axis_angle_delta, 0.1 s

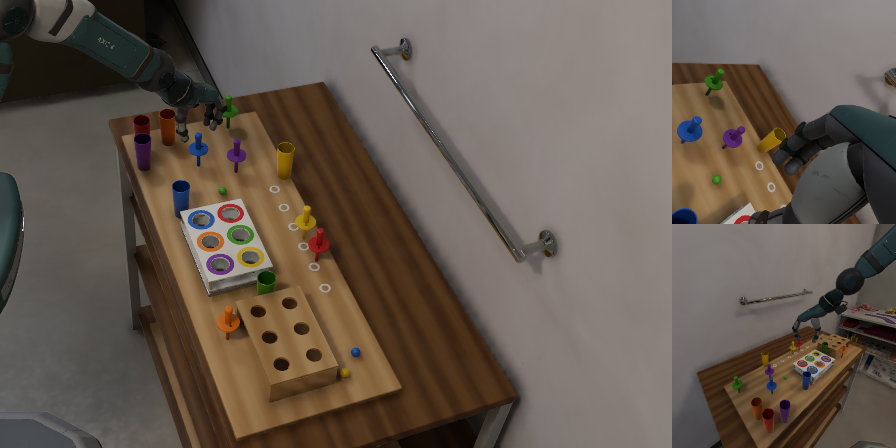R 451 368 1062, 0 0 -100, 74 67 0, 48, tips 15 14 124, 24 77 125, 6 77 125. Base. Camera 488 -1052 2302, 13 68 -72, 99 -7 10

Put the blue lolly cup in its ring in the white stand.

position: -2.0 0.2 -5.0; rotation: 0.02 0.00 1.00 1.2; gripper: 4.8; thumb: 0.0 0.1 0.0; index: 0.0 0.3 0.0; middle: 0.0 0.2 0.0
